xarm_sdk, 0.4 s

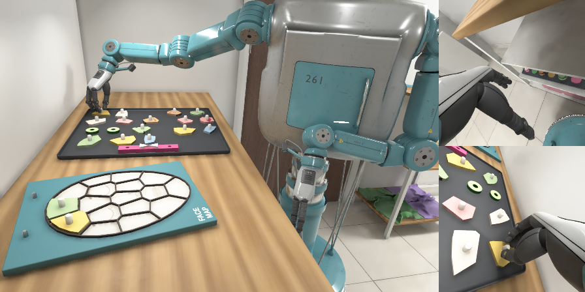R 111 -787 833, 0 0 -100, 98 -17 0, 15, tips 15 32 125, 24 61 126, 6 62 126. L 269 -21 681, -13 0 -99, -99 0 13, 96, tips 15 12 123, 21 -106 124, 4 -106 125. Base. Camera 975 -53 1181, -87 -26 -42, -31 95 6
right.set_servo_cartesian([111.0, -787.0, 833.4, 179.8, 0.1, 79.9])
right.set_gripper_position(133)
right.move_thumb(15.4, 31.6, 124.7)
right.move_index(23.6, 61.3, 125.8)
right.move_middle(6.0, 62.0, 125.6)
left.set_servo_cartesian([268.6, -21.0, 681.2, 172.6, 0.0, -89.9])
left.set_gripper_position(850)
left.move_thumb(15.2, 11.9, 123.1)
left.move_index(21.2, -105.6, 124.3)
left.move_middle(4.1, -106.2, 125.3)
base.move(0.0, 0.0, 0.0)

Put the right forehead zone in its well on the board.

right.set_servo_cartesian([111.1, -786.9, 826.4, 179.8, 0.1, 79.9])
right.set_gripper_position(0)
right.move_thumb(15.4, 37.5, 124.3)
right.move_index(23.6, 52.6, 125.9)
right.move_middle(6.0, 52.5, 125.2)
left.set_servo_cartesian([268.6, -21.1, 681.4, 172.6, 0.0, -89.9])
base.move(0.2, 0.1, 0.0)
